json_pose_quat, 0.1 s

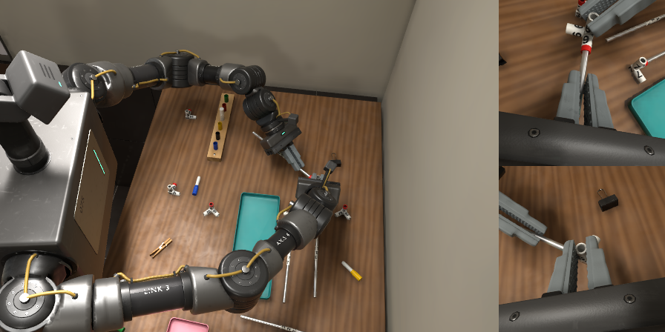R 664 183 896, 18 78 -60, 98 -22 0, 11. L 615 242 880, 52 -58 -63, -75 -66 0, 7. Base. Camera 438 -540 2022, 3 57 -82, 100 -4 0
{"right": {"position": [0.664, 0.183, 0.896], "rotation": [0.280, -0.697, -0.559, -0.351], "gripper": 0.011}, "left": {"position": [0.615, 0.242, 0.880], "rotation": [0.177, 0.823, -0.370, 0.392], "gripper": 0.007}, "base": [0.000, 0.000, 0.000]}

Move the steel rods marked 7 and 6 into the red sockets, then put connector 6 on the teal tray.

{"right": {"position": [0.664, 0.183, 0.894], "gripper": 0.000}, "left": {"position": [0.616, 0.241, 0.880], "rotation": [0.181, 0.819, -0.369, 0.400], "gripper": 0.000}}
